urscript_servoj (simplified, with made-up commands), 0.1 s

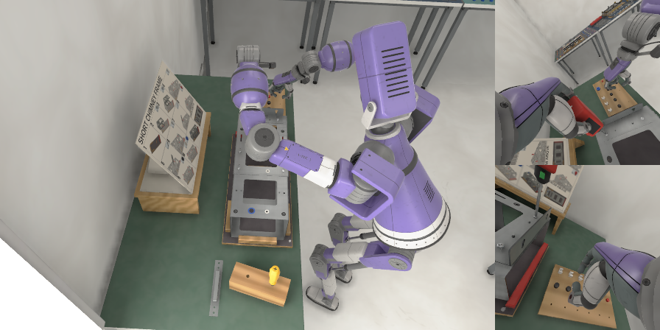R joints 130 61 -106 107 75 -48 36, 560 -211 150, -1 6 -100, 95 32 1, 11, tips 18 29 106, 18 65 108, 6 43 74, -10 40 66. L joints 130 20 -74 71 95 -74 0, 600 -17 341, 2 -2 -100, -59 81 -2, 35, tips 22 -21 124, 22 -72 125, 5 -69 124, -10 -43 55. Torso joints 403. Base. Camera 29 902 1211, 32 -53 -78, -83 -55 3
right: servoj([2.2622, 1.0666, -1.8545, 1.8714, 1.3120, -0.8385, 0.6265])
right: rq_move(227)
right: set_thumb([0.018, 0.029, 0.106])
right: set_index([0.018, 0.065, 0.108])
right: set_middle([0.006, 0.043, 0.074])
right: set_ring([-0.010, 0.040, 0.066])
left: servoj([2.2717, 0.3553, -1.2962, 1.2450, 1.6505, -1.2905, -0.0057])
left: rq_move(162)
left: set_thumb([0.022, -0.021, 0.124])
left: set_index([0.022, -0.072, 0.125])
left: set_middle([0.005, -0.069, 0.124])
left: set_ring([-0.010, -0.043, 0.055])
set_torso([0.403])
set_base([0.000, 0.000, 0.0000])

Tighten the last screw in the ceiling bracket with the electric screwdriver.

right: servoj([2.2614, 1.0662, -1.8548, 1.8704, 1.3122, -0.8378, 0.6260])
right: set_thumb([0.018, 0.028, 0.106])
right: set_index([0.018, 0.065, 0.107])
left: servoj([2.2679, 0.3536, -1.2943, 1.2415, 1.6550, -1.2892, -0.0188])
left: rq_move(202)
left: set_thumb([0.016, -0.062, 0.107])
left: set_index([0.021, -0.049, 0.118])
left: set_middle([0.006, -0.054, 0.119])
left: set_ring([-0.010, -0.043, 0.056])
set_base([0.000, 0.000, 0.0001])
